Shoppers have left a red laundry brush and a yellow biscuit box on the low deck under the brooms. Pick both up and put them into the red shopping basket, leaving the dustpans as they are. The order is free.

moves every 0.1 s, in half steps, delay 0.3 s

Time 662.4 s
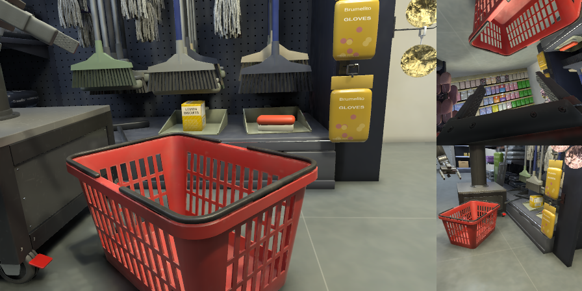C515 R446488363583553515479505598110e380359336

hold
Re474506495
Re431518490
Re400528490
R499498502e393536496
Re395540503
Re397546510
Re400550517
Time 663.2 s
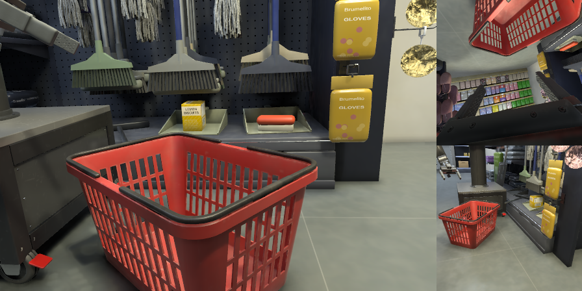C515 R446488363583553515479505598110e363364335

Re405552523
Re413554528
R502498501e423554532
Re435550532
Re447544530
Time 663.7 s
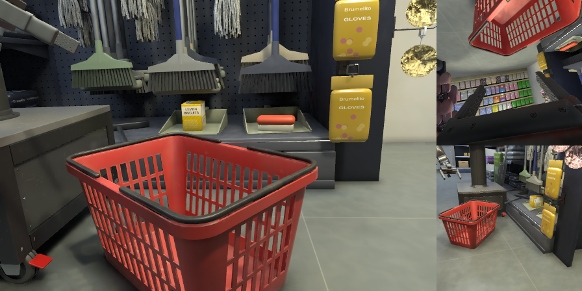C515 R446488363583553515479505598110e338377339

R500500500e458536528
Re468530523
Re476524519
Re481520517
Re485516514
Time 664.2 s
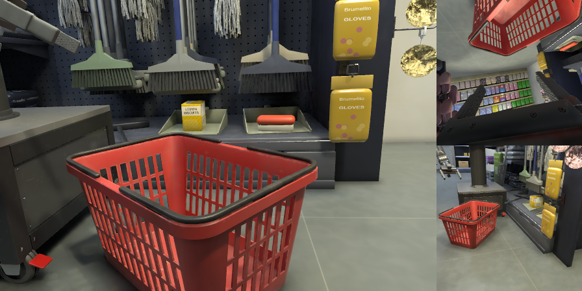C515 R446488363583553515479505598110e325387346

Re488514510
R500500500e490512511
Re490510509
hold
Re494508506
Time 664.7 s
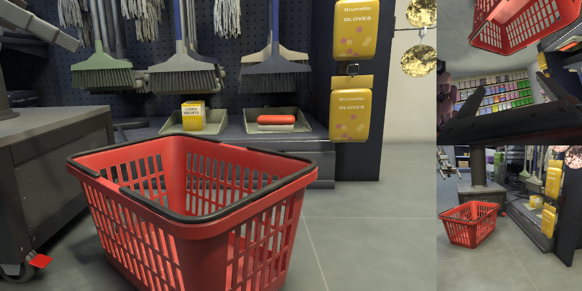C515 R446488363583553515479505598110e321391350

hold
Re493510508
hold
Re493508508
hold
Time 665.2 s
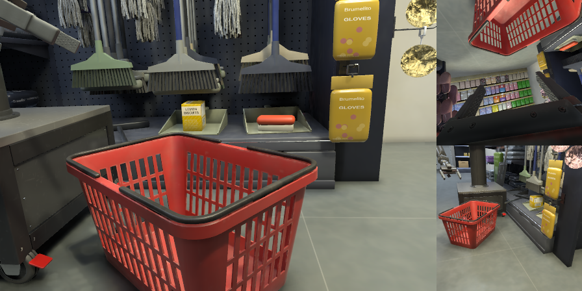C515 R446488363583553515479505598110e320393351

R502502505496498501490
R510506519483490500500
R521512537468480501500
R531520556450470503500e542514490
R538526571438462507500e565508479
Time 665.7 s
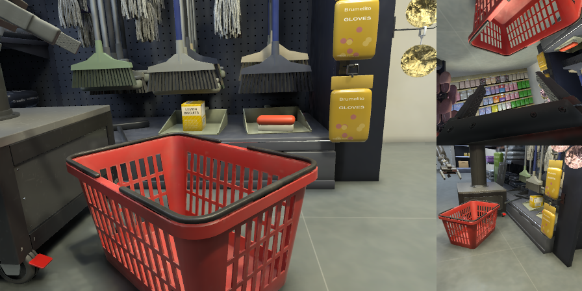C515 R447488365583554515477509597107e319395352

R544528578430456507500e592498467
R544528579429452509500
R544528579431450509500
R545528582432448512500
R545530582434446512500
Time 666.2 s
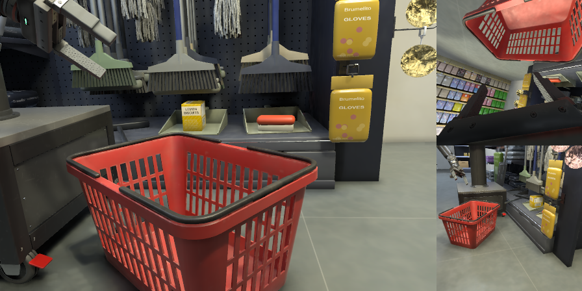C515 R457495382576565510446553566100e338396347

R544530579436442513500
R542530579437440516500
R541528583439440516500
R539528588445436516500
R533530591449432518500e694456606
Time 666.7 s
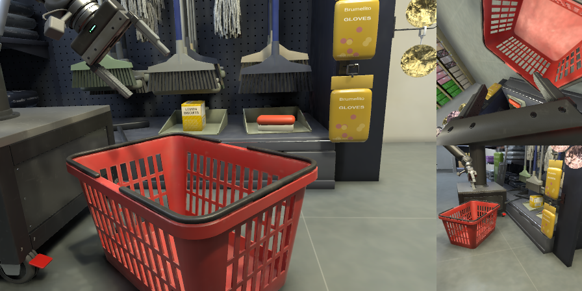C515 R468503402565576504424565496100e388385345

R530530594453430517500
R524530600458426517500
R520528603465424515500
R515528607469420515500
R510528610474418512500
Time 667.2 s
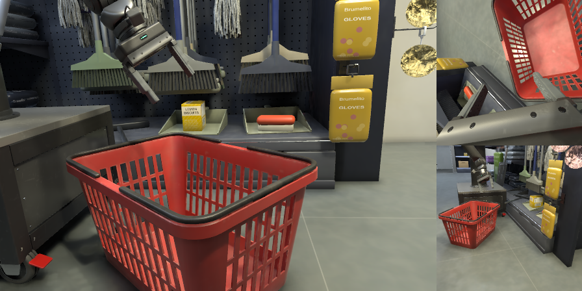C515 R477510426552585503442539429100e436375372

R504528614482416508500e565490634
R499528616490416505500e541504610
R494528617493414502500e526514594
R494528619497414497500
R491526620500414494500
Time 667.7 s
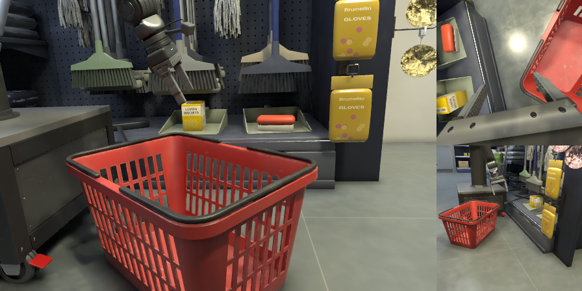C515 R479518455538591519505518402100e457371408

R491526620506416489500
R491524620508416484500
R491524620512416479500
R489522619514420478500
R491520601514432478500
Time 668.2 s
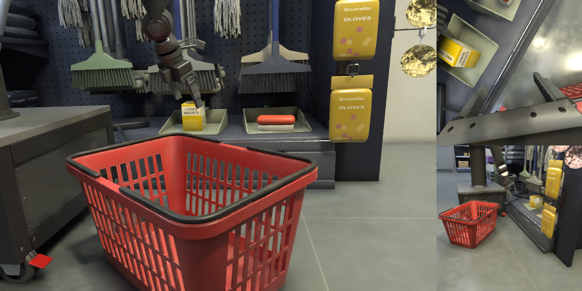C515 R477525485521588542572515433100e458380423

R496516583514446478500
R499510557511462483500
R500506536508478488500e471546492
R501502520506488494500e490518505
R500500511503494497500e498506506
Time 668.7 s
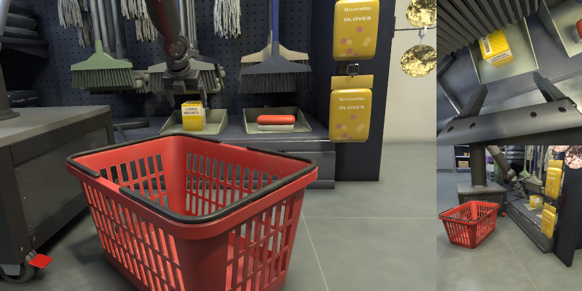C515 R474530509508580559599503483100e447403418

hold
hold
R500500500
hold
hold
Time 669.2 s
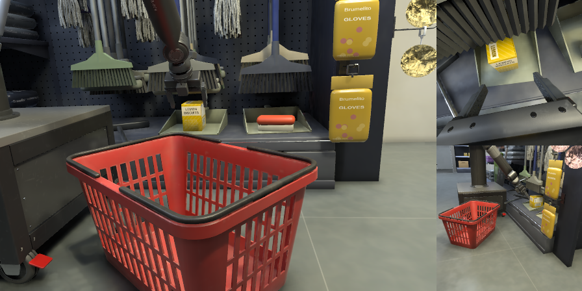C515 R474530512507579562599500489100e445405419

Re503496503
Re506492508
hold
Re507492509
hold
Re507490511
hold
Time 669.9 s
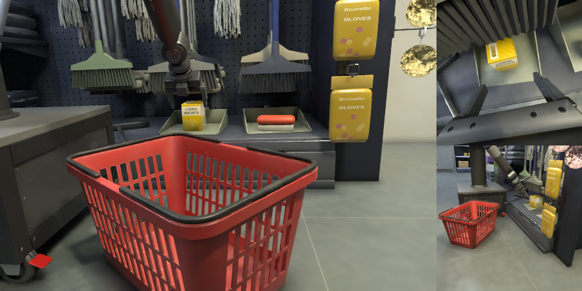C515 R474530512507578562599500489100e446404420

Re507492511
hold
Re507492511
hold
Re509490512
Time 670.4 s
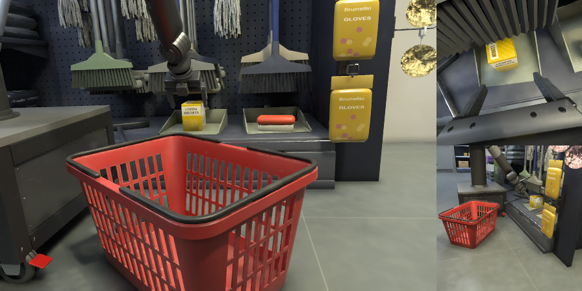C515 R474530512507578562599500489100e448402423

hold
R501500504502500501500e504496512
R499506527511500500500e488524510
R498512552520500499500e482536532
R497520567522500497500e488530570
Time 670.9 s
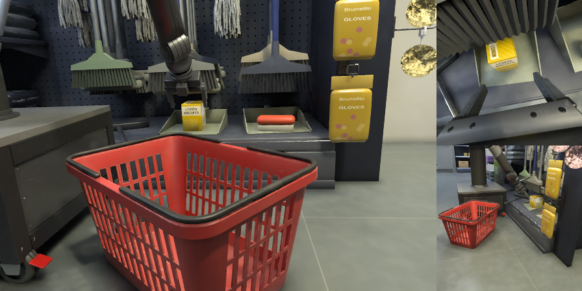C515 R474530512507578562599500489100e449400425

R503520569520502497500e496516605
R505518563513502498500e496508607
R507516551507502498460e492506593
R506510532503502499460e492504557
R502504513500500500460
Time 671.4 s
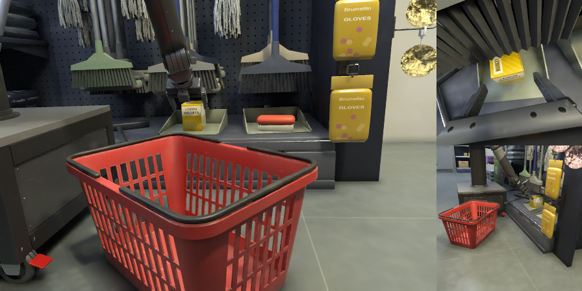C515 R474534526508568573599500489100e447406444

hold
hold
hold
hold
hold
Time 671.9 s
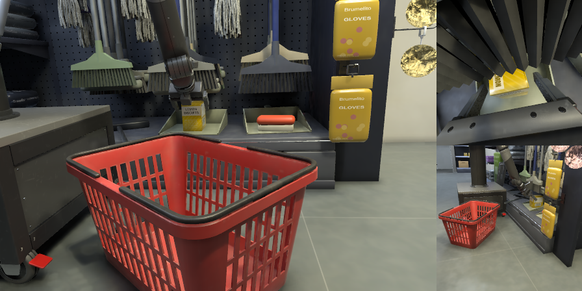C515 R475536532508567574599500489100e446406452

R500500500500500500460
R500500500500500500460
R500500500500500500460
R500500500500500500490
R501498498500500500490
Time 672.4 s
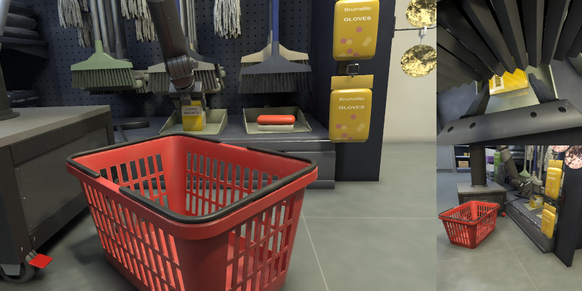C515 R475536532508567574599500489072e446406452

R499488485500500500490
R497474467500500500490
R493470436
R491476407500500500500e512482383
R496478386494500500500e510474376
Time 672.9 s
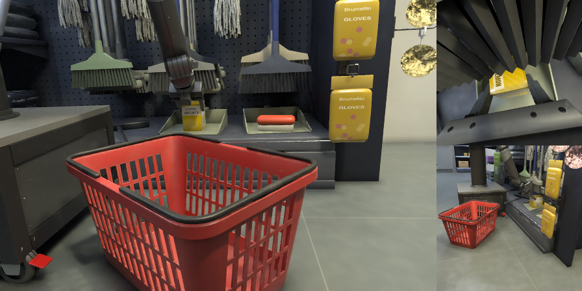C515 R475534529508567574599500489068e448404447

R515470382485500501500e516450402
R551468404484500496500e526438458
R589476434487500489500
R604484465490500486500
R596488481492500487500
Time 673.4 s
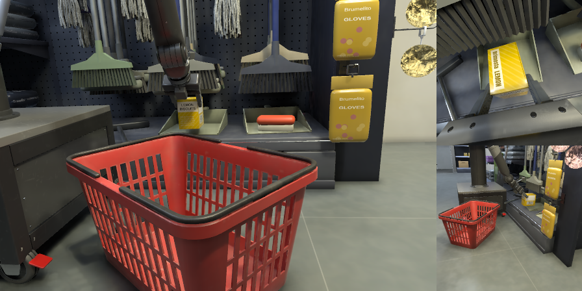C515 R476528505509572569599499488068e452394423

R569492491497500490500
R546494495498500493500
R527496497499500496500
R516498497
R507498498501500498500
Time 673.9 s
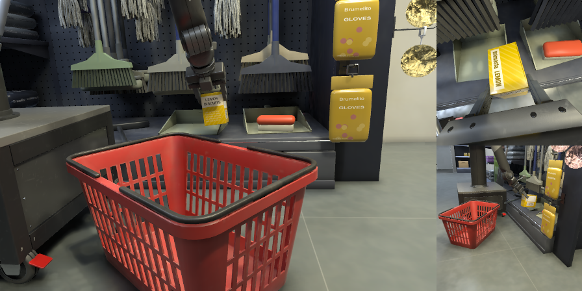C515 R497524497515575564599489489068e455390431

hold
hold
R511494500495498490500
R522488499488496481500e492506457
R533482497482492472500e478524420
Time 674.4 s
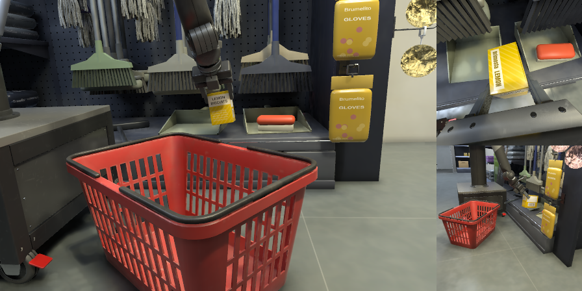C515 R500524497517575564599487489068e455390431

R542476496479490465500
R553470494475490457500
R556468492471486451500
R558470493470480449500e476530472
R552476497472474448500e486522493
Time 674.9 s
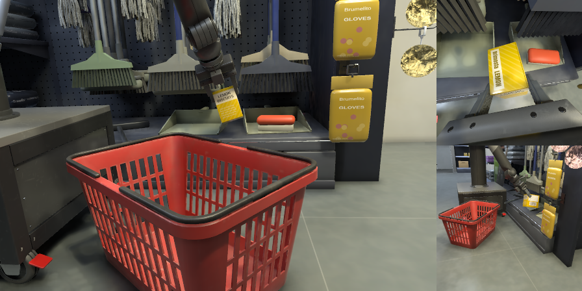C515 R507520496530578555594465498068e450396415

R542486502475470451500e487522502
R531494503479466452500e482530502
R525502502480464455500e487526508
R523504502480462455500e496516518
R520504505481464457500e503508527
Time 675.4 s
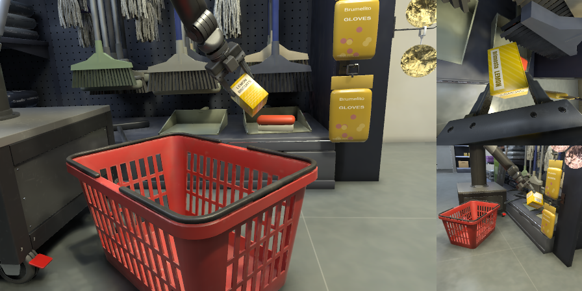C515 R521515495554572545568432528068e445402413

R518502504482470462500e505504527
R514500503485478469500e504502525
R510498501489484477500e504502518
R506500502493490485500e503500514
R504500501e504496512
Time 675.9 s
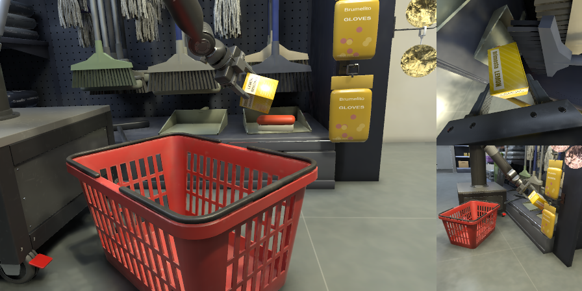C515 R526515496563558551528421555068e445405418

R501500498497498497500e506494508
R501498498e503496503
Re501498503
hold
hold
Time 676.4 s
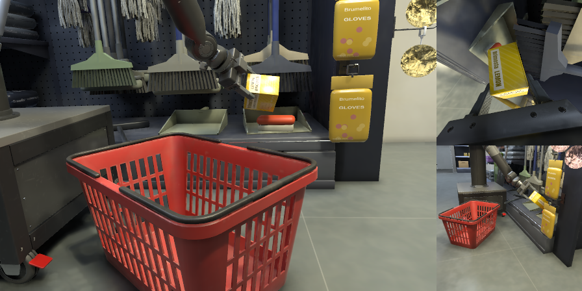C515 R527515496565554553516422560068e446404421

R503502516e505500523
R506506532e509498546
R509506541e512496562
R509506539501502498500e509498563
R509506539e505500563
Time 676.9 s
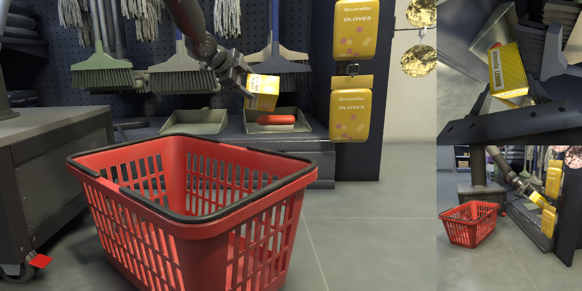C515 R527516498565554553516422560068e447403425

R507508539502502501500e501504562
R509508535
R506510530
R505516523e489514549
R503518520e490510564
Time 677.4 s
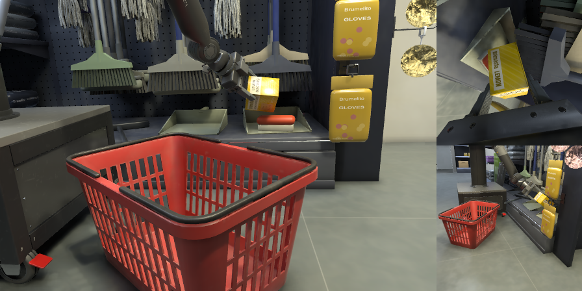C515 R530518508566554553517421559068e448404441

R502520518498502499500e486506576
R505514515498500499500e485504571
R499510497497498501500e494498540
R494508476497494503500
R488506462496492505500
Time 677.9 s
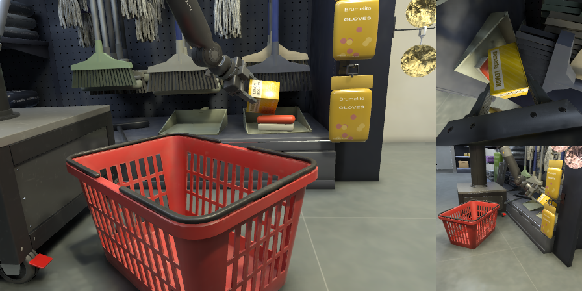C515 R531521514567552553516421559068e445407456

R484508460496492505500
R484508460496492505500
R483508458496490505500
R485508459496490505500
R485510459496490505500
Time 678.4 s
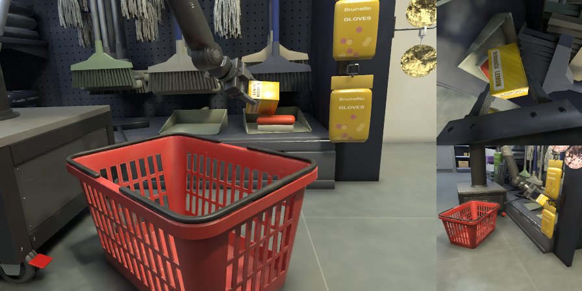C515 R529522509563551558511420559068e447404453

R483510460494490504500
R483510458494490504500
R484510460496490505500
R487512466496490505500
R490510475
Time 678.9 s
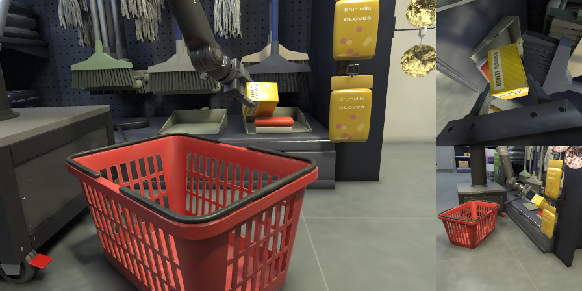C515 R526522499558551563505420560069e449403447

R492510487494498506500
hold
hold
R501492503491502507500
R505478510487504508500
